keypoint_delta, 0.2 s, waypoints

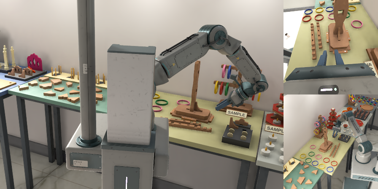R 406 592 1414, -67 68 30, 40 0 91, 25. Base. Camera 692, 1 36 93, 100 -4 0

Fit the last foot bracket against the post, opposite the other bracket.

R553486430499499498499499498 B500500500
